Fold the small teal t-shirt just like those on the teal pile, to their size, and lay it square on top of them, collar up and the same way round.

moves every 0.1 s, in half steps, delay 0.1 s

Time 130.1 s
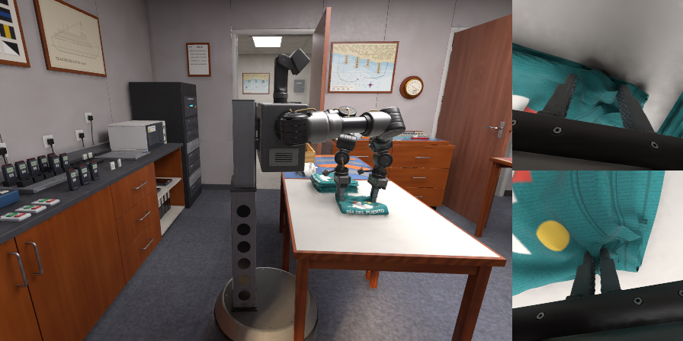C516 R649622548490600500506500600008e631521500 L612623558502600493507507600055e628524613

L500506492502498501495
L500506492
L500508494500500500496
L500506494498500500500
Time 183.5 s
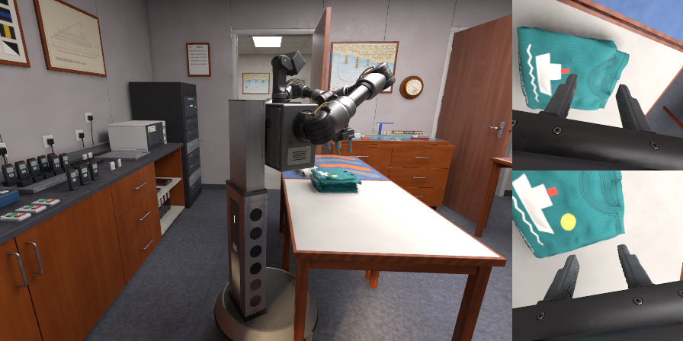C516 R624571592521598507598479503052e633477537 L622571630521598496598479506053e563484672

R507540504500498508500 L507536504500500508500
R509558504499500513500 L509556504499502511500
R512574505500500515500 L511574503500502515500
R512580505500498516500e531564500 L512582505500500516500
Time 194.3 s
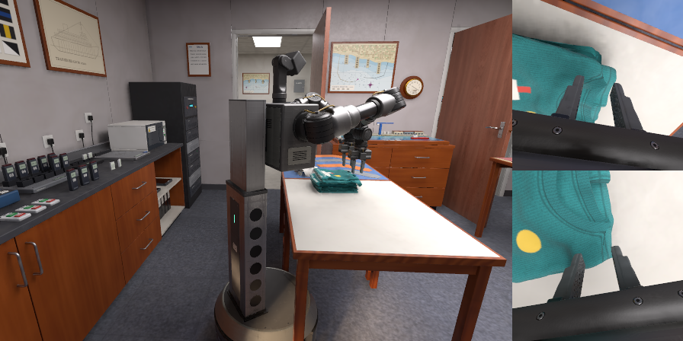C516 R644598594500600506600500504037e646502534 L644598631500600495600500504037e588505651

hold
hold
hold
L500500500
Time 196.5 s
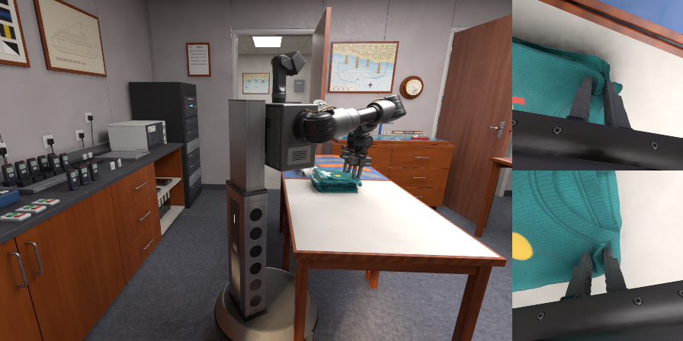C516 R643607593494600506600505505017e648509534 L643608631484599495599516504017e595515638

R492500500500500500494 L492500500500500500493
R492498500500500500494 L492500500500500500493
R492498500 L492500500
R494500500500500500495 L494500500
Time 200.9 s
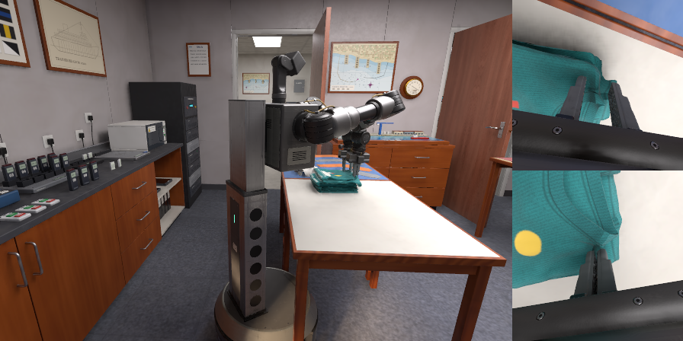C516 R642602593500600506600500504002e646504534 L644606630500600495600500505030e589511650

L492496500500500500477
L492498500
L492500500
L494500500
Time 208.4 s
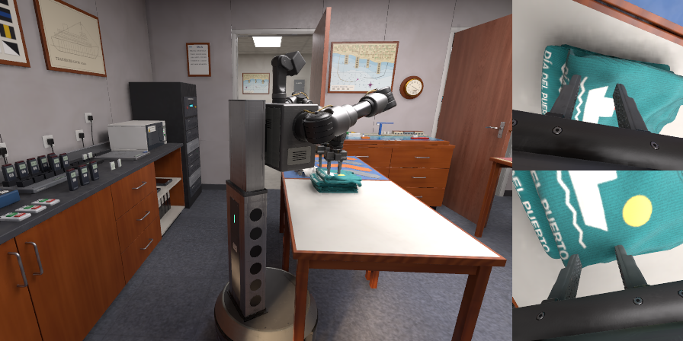C516 R611600590501600506600499505046e641501542 L609600629501600495600499505044e572503673

R504522499500500502497 L504524501500500500500
R506516499500500500496 L504518501
R506512500500500500508 L506514500
R502510501 L504510499
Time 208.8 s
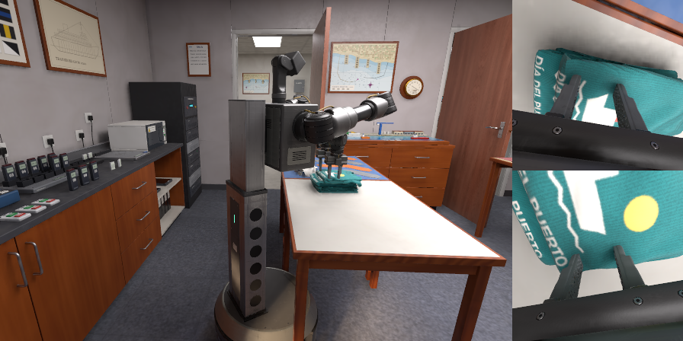C516 R612605590500600506600500505042e642506542 L610606629501600495600500504044e573507673

R500506500 L500508500
R500504500
L500504500
hold
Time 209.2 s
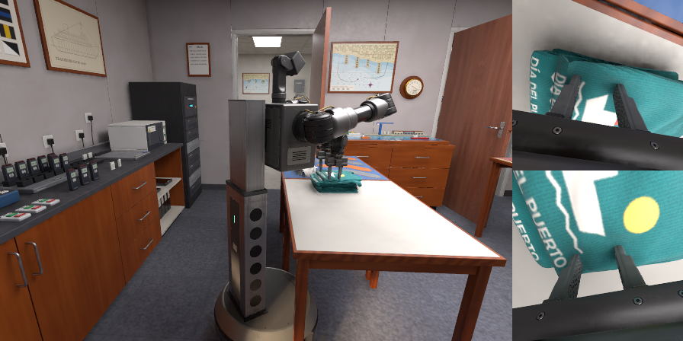C516 R612606591500600506600500505044e643507542 L610607629501600495600500505044e574508672

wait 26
R500504500
R498506500 L498504500
R496506501 L496504499
R494504501 L492504500
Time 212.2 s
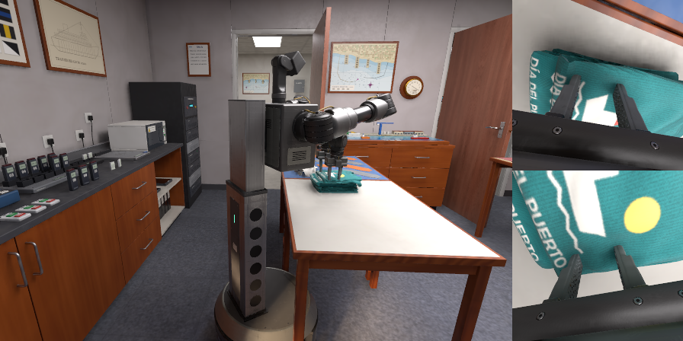C516 R612607591500600506600500505044e643507543 L610607629501600495600499505044e574508672

R492502500 L489504499
R489502499 L489504499
R487502499 L487504499
R487502499 L487504499
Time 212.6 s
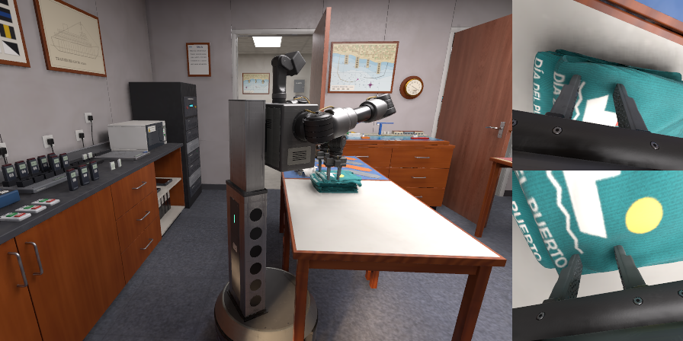C516 R610607590500600506600500505043e642508543 L609607629501600495600499504044e573508673

R487502499 L485502500
R488502501 L485502500
R490502501
hold
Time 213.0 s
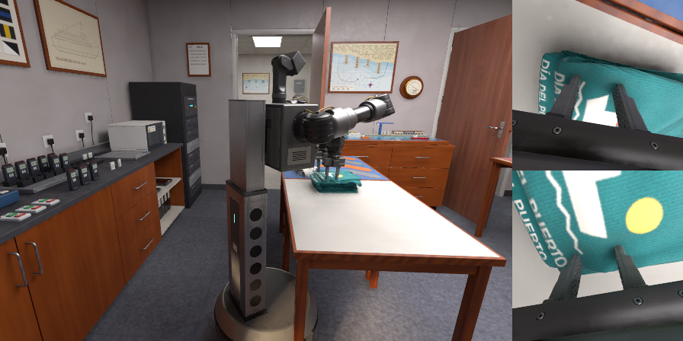C516 R608607590500600506600500505043e642508544 L606607628501600495600499505044e572508674

hold
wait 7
R496504501 L494504500499502504500
R494506501 L492506500
R492506500 L490506501
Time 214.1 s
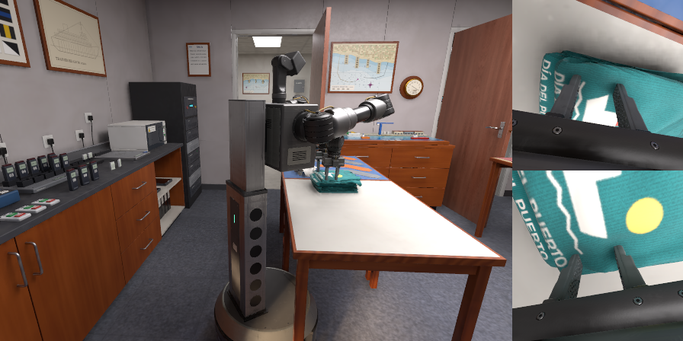C516 R608607590500600506600500505043e641508545 L606607628500600495600500504044e572508674

R488504501 L486506502
R485504500 L484504500
R485504500500500500500 L484504500
hold
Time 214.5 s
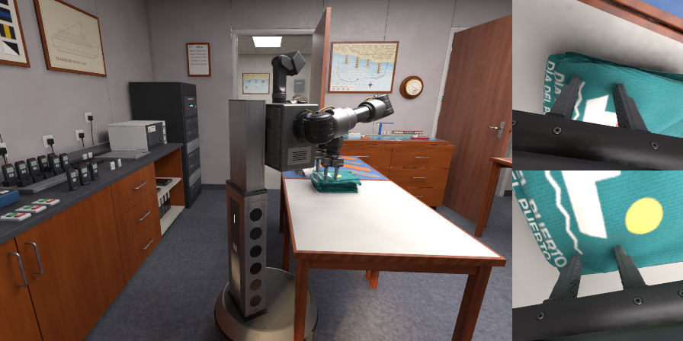C516 R607607590500600506600500504043e641508546 L605607628500600495600500504044e572508675

hold
hold
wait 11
R492506500 L492506502500498502500
R487508499 L490506502
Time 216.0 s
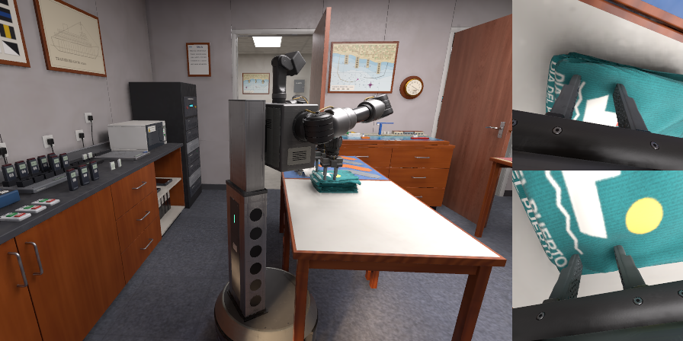C516 R606607590500600506600500504043e641508546 L604607628500600495600500504044e572508675

R485508500e496500507 L488506501
R485506500
L492506502
hold
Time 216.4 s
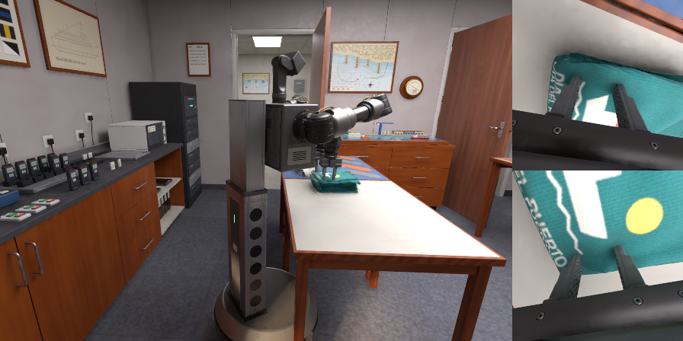C516 R604607590500600506600499504043e640507547 L603607628500600495600500505044e571508675

L494506501
hold
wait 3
R494502501499500502500 L494500501
R494496501499500504500 L492494502502500501500
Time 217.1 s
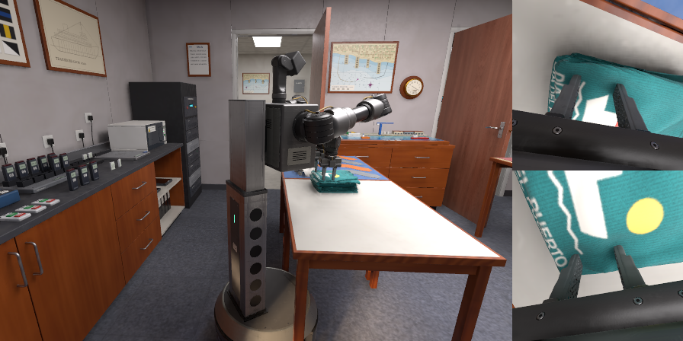C516 R604607590500600506600500504043e640507547 L603607628500600495600500505044e571508675

R494482501 L494482501
R496468501500500500511 L498468500500500500511
R502450500501500496500 L502448500499500496500
R506436500500500494528 L504434499500500494528
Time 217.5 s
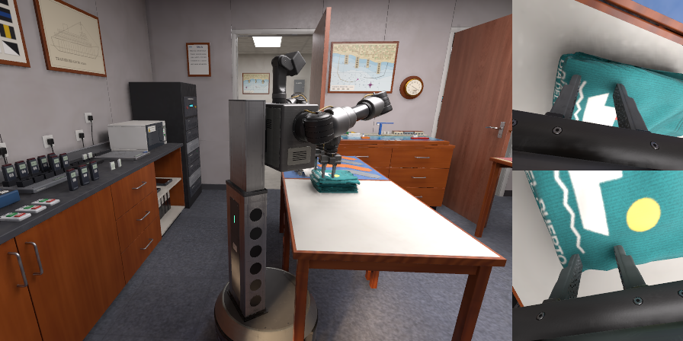C516 R603602591499600506600501504044e639505547 L602602629500600496600500505044e570505675

R512424499500500492500 L510424499501500489500e477442500
R521418501501500487529 L519418501501498487527e473438499
R531418500500500485500 L529418501501498487500e475446498
R539418500499502488518 L538420503501500487518e480450493
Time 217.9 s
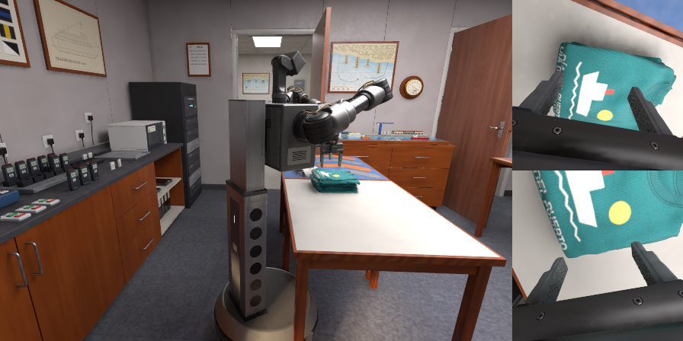C516 R607586591507600507600493504090e637492544 L605586629508600496600492505090e565494676

R544422503499502488500 L542424502499500488500e481454490
R544430501501500489507 L542428502499500490506
R535444501502500491500 L535442501502500491500
R529456501500500492500e484464486 L531454500502500491500
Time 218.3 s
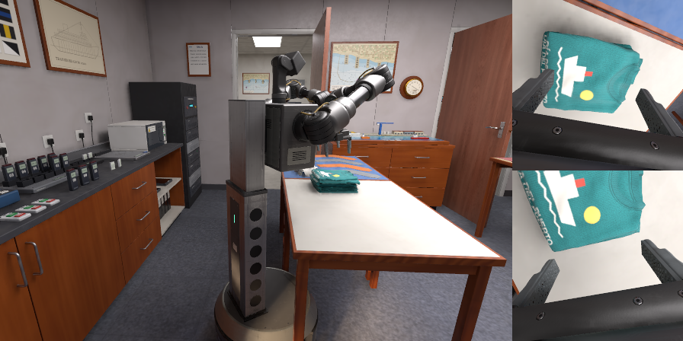C516 R616570591515599507599485504110e633479538 L614569629516599496599484505110e561484674

R516476500499500494500 L516478500
L504494501
R500500502
hold
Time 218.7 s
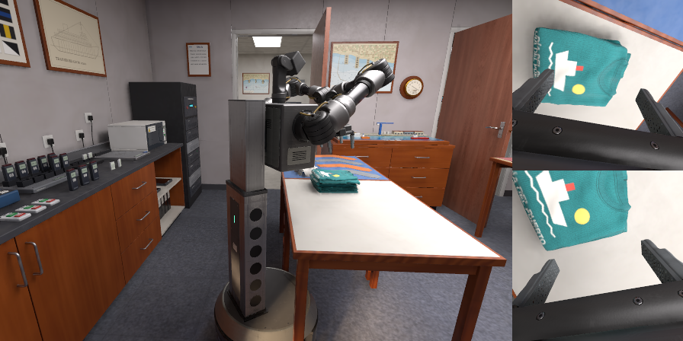C516 R619565591518598506598481504110e631474536 L616565629519598497598481505110e560481673

hold
hold
R500502498 L500500498
R501502498 L501500498
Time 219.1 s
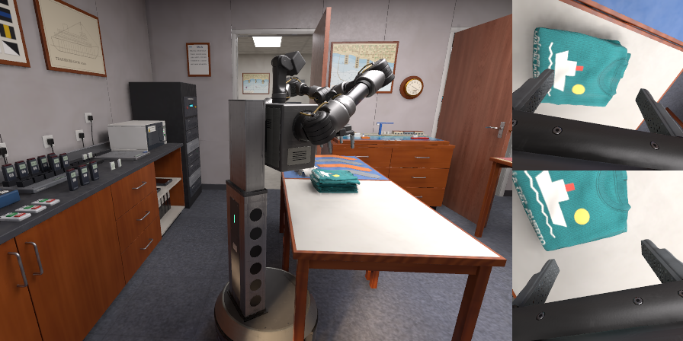C516 R619565591518598506598481504110e631474536 L617565629519598497598481505110e560481673

hold
hold
L500500500
hold
R505508497500500502500 L495506505499500502500
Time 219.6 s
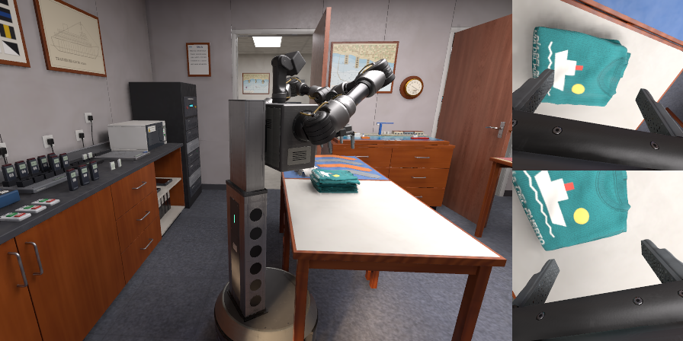C516 R619566591518598506598481504110e631474536 L617565629519598497598481505110e561481672

R516526490501502504500 L489516515497500505500
R522544480500502508500 L484534525498500509500
R521560470499500513500 L483554531499502513500
R522570464500498515500 L482568534500500515500
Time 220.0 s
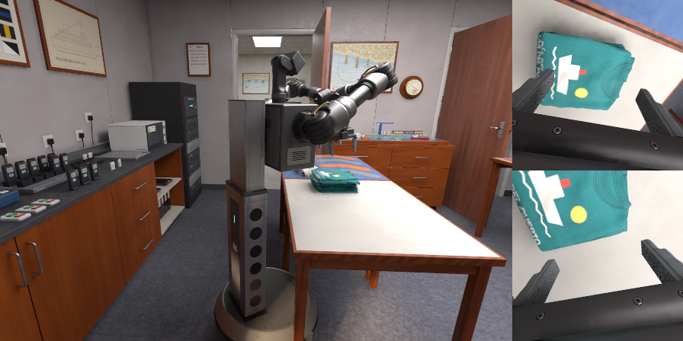C516 R621571589515599506599484503110e636478533 L615569632516599496599484505110e560483675

R521578462500500515500 L480578534500500515500
R518580464500500515500e542562469 L481582532500500515500
R513580472501498512500e531558478 L484580525499502513500
R512582481500498508500e528564487 L488580518500502508500
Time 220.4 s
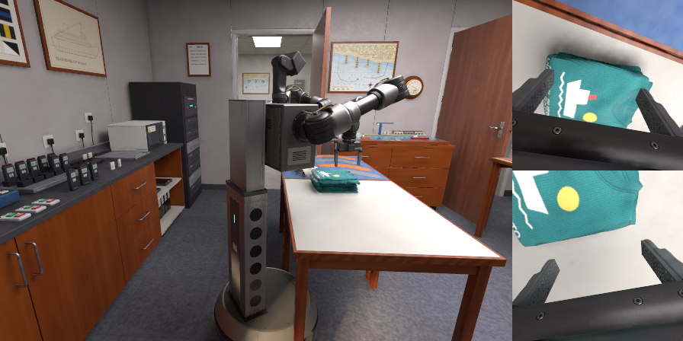C516 R626587581505600506600495503110e646491526 L611585639505600495600495505110e562494678

R508580490499500504500e522568498 L492580510501500504500
R503574495e514560507 L497576503
R501562498e507546511 L498564500
R500548500e506536507 L500546498500500500500
